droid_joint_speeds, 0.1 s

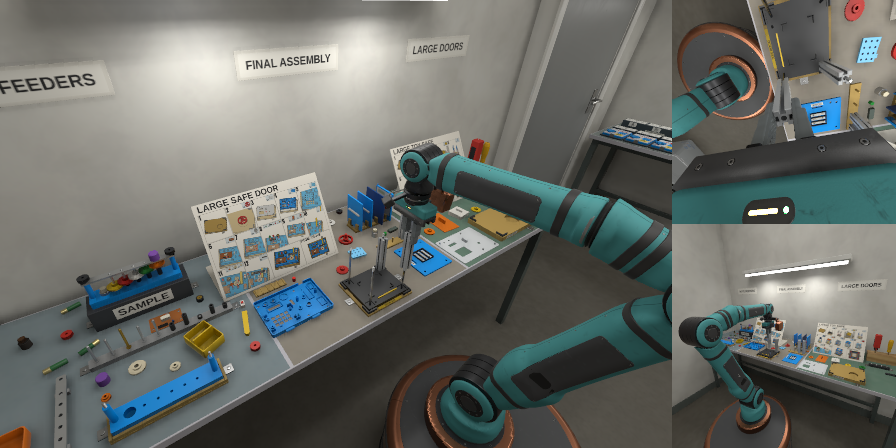R joints 5 -28 119 0 89 98, 370 -27 215, 0 0 -100, 97 -23 0, 21. Base. Camera 13 672 771, 56 -61 -56, -73 -68 1

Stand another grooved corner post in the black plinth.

[0.00, 0.01, 0.22, 0.00, -0.23, 0.00, 1.00, 0.000, 0.000, 0.00]
